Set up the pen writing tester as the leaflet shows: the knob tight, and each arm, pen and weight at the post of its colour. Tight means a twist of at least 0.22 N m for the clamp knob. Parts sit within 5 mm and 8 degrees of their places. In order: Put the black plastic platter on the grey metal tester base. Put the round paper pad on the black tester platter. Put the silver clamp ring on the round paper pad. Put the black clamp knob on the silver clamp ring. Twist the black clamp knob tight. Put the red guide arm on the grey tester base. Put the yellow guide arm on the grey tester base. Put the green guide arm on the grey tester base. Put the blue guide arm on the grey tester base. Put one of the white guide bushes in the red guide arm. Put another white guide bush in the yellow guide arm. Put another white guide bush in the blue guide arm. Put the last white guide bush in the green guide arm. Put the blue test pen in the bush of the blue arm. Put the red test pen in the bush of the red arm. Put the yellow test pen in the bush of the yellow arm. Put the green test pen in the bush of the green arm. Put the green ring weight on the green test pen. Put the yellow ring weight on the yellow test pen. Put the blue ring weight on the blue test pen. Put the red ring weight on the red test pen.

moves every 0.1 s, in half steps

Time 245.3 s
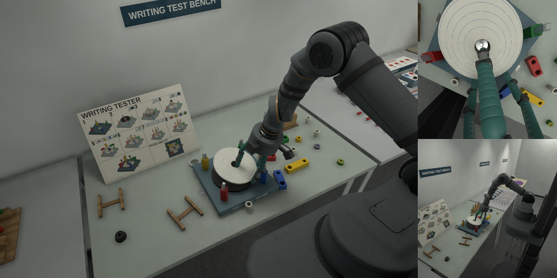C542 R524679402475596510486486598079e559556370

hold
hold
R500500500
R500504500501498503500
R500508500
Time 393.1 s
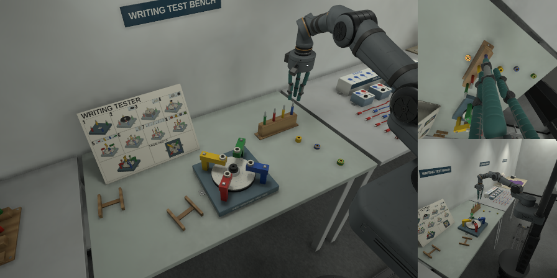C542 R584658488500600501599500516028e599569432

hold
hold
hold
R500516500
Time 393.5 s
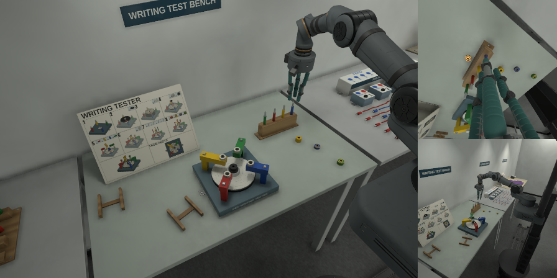C542 R584658488500600501599500515028e599569432

R500536500
R500556500
R499564502
R499556502500498500500
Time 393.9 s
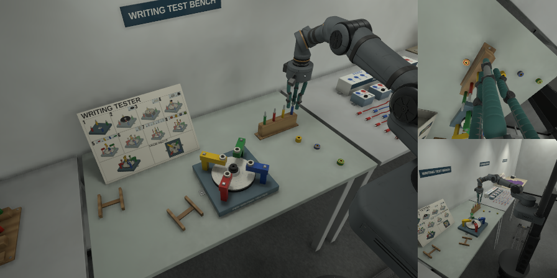C542 R584671488500600500599500516027e598575434

R500540500
R500520500
hold
hold
R499500502500500500481
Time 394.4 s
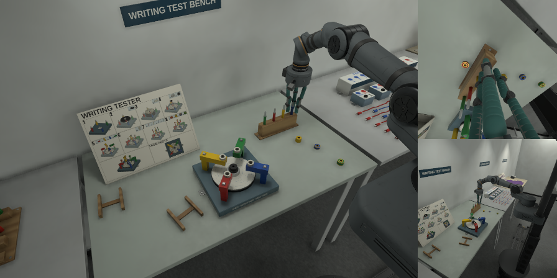C542 R584674488500600501599500516028e598579434

hold
R500500500
hold
hold
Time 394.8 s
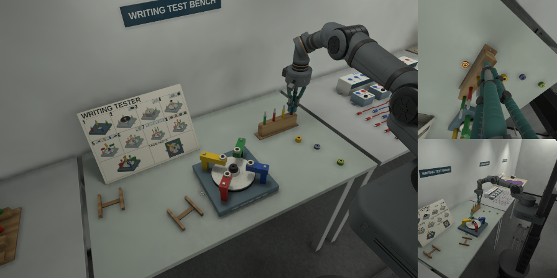C542 R584674488500600500599500516011e598579434

hold
R500500500500500500497
R500500500500500500497
R500500500500500500497
R500500500500500500497
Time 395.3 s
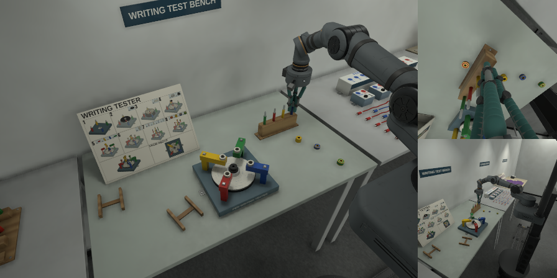C542 R584674488500600500599500516011e598579434

R500500500500500500497
hold
hold
R500480500
R500456500
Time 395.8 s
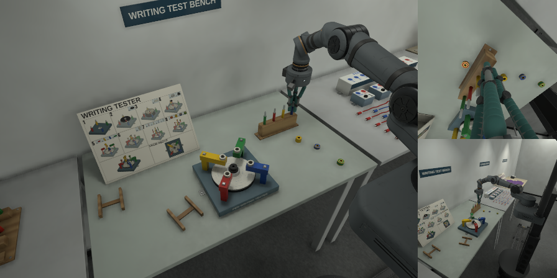C542 R584673488500600500599500516011e598578434

R500428500
R501408498
R501396498
R499392497
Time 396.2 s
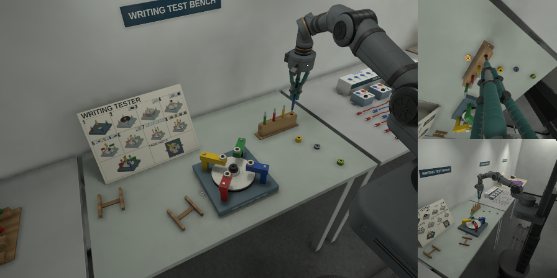C542 R584655488500600501599500516011e599567432

R493400489
R484416478
R465446452e491438465
R450474428
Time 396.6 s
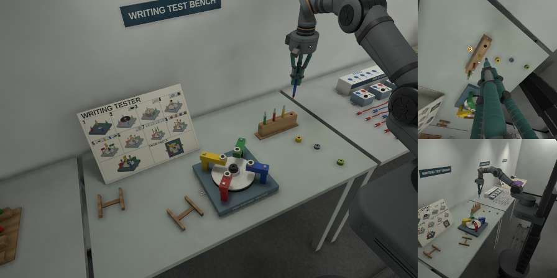C542 R580637483500600501599500516011e598555426

R441490413
R438496409
R436500407
R436500407
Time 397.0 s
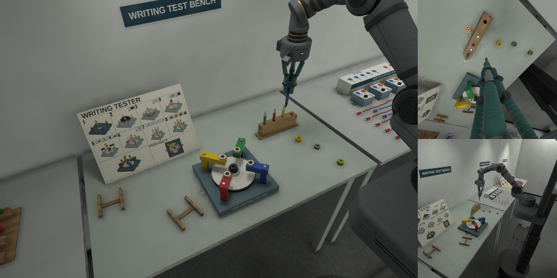C542 R569636467500600501599500516011e593541414

R436498409
R436498409
R436500409
R436500409
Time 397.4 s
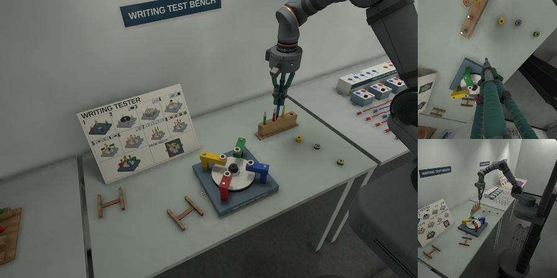C542 R554636444500600501599500516011e586533402

R438500409
R436500409
R435500411
R435500411
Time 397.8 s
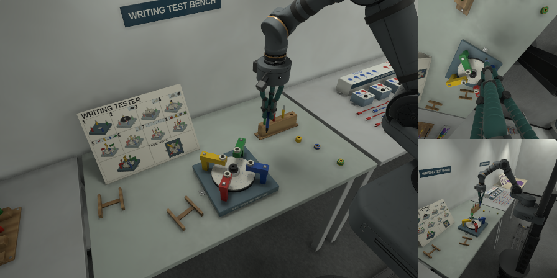C542 R541636424500600501599500516011e579529391

R437500411
R439504412
R447518425
R458528442
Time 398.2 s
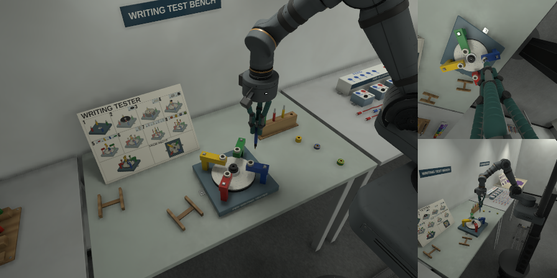C542 R528637406500600501599500516011e571528382

R475530466e479516495
R492524487
R501516498
R500508500
